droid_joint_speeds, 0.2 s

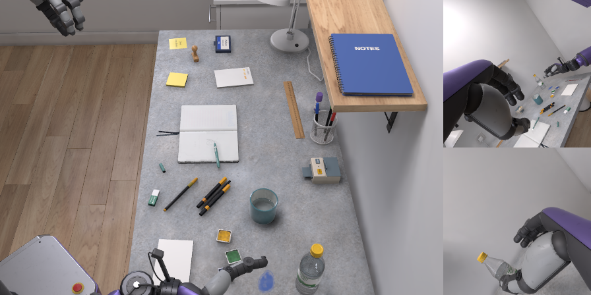R joints -25 23 12 116 -58 -53 172, 574 -798 894, 96 -27 -10, -27 -96 0, 100, tips 27 18 218, 37 145 219, 7 145 219, -22 146 213, -48 149 191. L joints 43 26 -15 109 95 -83 -34, 663 122 1168, 5 -53 -85, -7 84 -53, 51, tips 26 -43 218, 42 -121 219, 11 -121 219, -17 -70 115, -38 -68 104. Torso joints 509. Camera 137 -1058 1995, 46 46 -76, 70 -71 -1

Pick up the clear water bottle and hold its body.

[0.42, -0.36, 0.20, -0.31, -0.05, 0.42, -0.33, 0.44, 0.001, 0.012, 0.000, 0.000, -0.019, 0.000, 0.000, -0.019, 0.000, 0.000, -0.019, 0.000, 0.001, -0.018, 0.001, 0.01, 0.00, 0.00, 0.01, 0.00, 0.00, 0.01, 0.69, 0.000, 0.000, 0.000, 0.000, 0.000, 0.000, 0.000, 0.000, 0.000, 0.000, 0.000, 0.000, 0.000, 0.000, 0.000, -0.003]
